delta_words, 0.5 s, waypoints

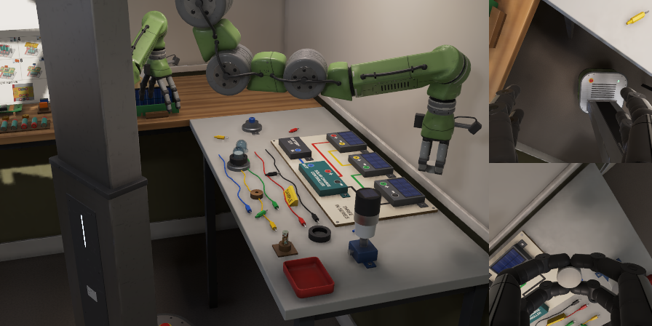R 438 619 1247, -1 100 0, -38 0 -92, 0, tips 19 -8 130, 18 8 130, -18 6 130, -18 -8 130. L -285 669 1871, -1 100 0, 71 0 -71, 126, tips 18 74 147, 18 -74 147, -18 -74 147, -18 74 147. Base. Camera 807, 0 43 90, 100 0 0

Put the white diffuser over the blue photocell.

R left 105 down 31 away 40 tipright 1 open 1t500504497i500493496m500493496r500506496 L left 5 away 1 tipaway 0 B500500500
